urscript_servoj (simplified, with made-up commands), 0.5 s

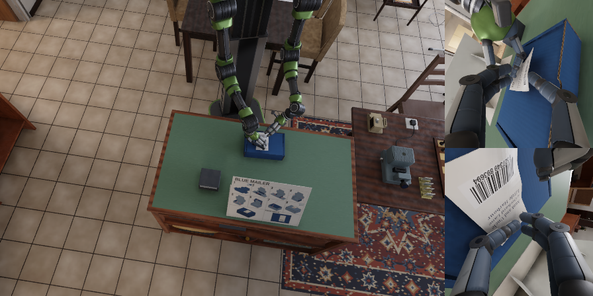R joints -14 9 75 3 -79 -39, 573 -25 91, 45 57 -69, 41 56 73, 0, tips 0 -6 143, 12 10 147, -12 10 147. L joints -3 -3 80 41 -77 -49, 498 18 118, 50 -82 -29, -54 -3 -84, 24, tips 0 21 146, 12 -19 146, -12 -19 146. Torso joints 789. Base. Camera 1313 -504 1797, -41 12 -90, 19 98 5
right: servoj([-0.2498, 0.1605, 1.3136, 0.0600, -1.3750, -0.6831])
right: rq_move(255)
right: set_thumb([0.000, -0.006, 0.143])
right: set_index([0.012, 0.010, 0.147])
right: set_middle([-0.012, 0.010, 0.147])
left: servoj([-0.0518, -0.0484, 1.3966, 0.7231, -1.3372, -0.8532])
left: rq_move(207)
left: set_thumb([0.000, 0.021, 0.146])
left: set_index([0.012, -0.019, 0.146])
left: set_middle([-0.012, -0.019, 0.146])
set_torso([0.789])
set_base([0.000, 0.000, 0.0000])

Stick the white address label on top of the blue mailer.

right: servoj([-0.2824, 0.0881, 1.4567, 0.0559, -1.4472, -0.6463])
right: rq_move(244)
right: set_thumb([0.000, -0.012, 0.146])
right: set_index([0.012, 0.011, 0.147])
left: servoj([-0.0514, -0.0497, 1.3996, 0.7230, -1.3390, -0.8524])
left: set_index([0.012, -0.020, 0.146])
set_base([0.000, 0.000, 0.0002])
